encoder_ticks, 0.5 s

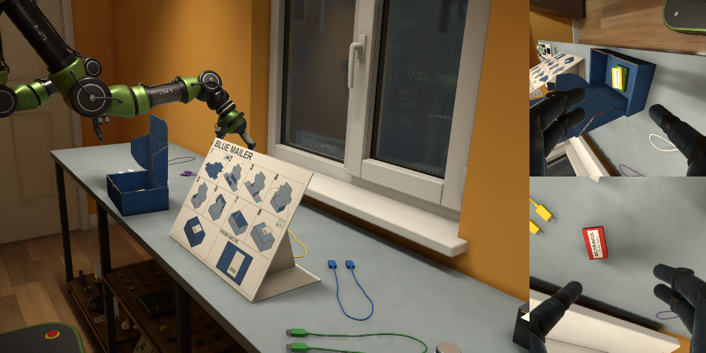R joints -5 25 73 -29 -68 -117, 700 -203 177, 16 12 -98, -64 77 -1, 74, tips 0 -46 145, 12 45 147, -12 46 147. L joints 24 -8 119 11 -113 -105, 386 224 215, 6 -77 -64, -4 64 -77, 66, tips 0 42 145, 12 -41 147, -12 -41 146. Torso joints 713. Base. Camera 75 -1503 533, 47 84 -28, 87 -48 2
1993,2335,2884,1719,1279,715,74,0,-46,145,12,45,147,-12,46,147,2317,1956,3400,2170,761,848,66,0,42,145,12,-41,147,-12,-41,146,713,0,0,2048

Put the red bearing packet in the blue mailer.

2044,2400,2787,1751,1330,663,75,0,-46,146,12,45,147,-12,45,147,2316,1959,3398,2166,757,847,66,0,42,145,12,-41,147,-12,-41,146,713,0,0,2048
